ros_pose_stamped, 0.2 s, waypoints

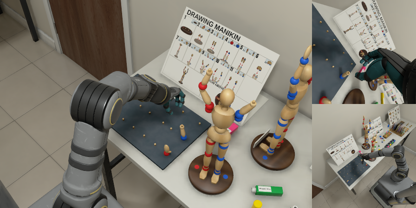R 522 137 970, 9 -19 -98, 99 10 7, 29, tips 13 18 104, 20 60 106, 6 61 105. Base. Camera -60 -376 1885, 45 47 -76, 71 -70 -1
pose: {position: {x: 0.5218, y: 0.1369, z: 0.9700}, orientation: {x: 0.669, y: 0.736, z: -0.040, w: 0.098}}
gripper: {position: 0.0295}
thumb: {thumb_x: 0.0128, thumb_y: 0.0184, thumb_z: 0.1044}
index: {index_x: 0.0204, index_y: 0.0603, index_z: 0.1057}
middle: {middle_x: 0.0059, middle_y: 0.0606, middle_z: 0.1054}
base: {forward: 0.0000, left: 0.0000, turn_left: 0.000}

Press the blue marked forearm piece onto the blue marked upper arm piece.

pose: {position: {x: 0.5283, y: 0.1224, z: 0.9158}, orientation: {x: 0.680, y: 0.722, z: -0.051, w: 0.119}}
gripper: {position: 0.0293}
thumb: {thumb_x: 0.0131, thumb_y: 0.0189, thumb_z: 0.1044}
base: {forward: 0.0000, left: -0.0002, turn_left: 0.000}
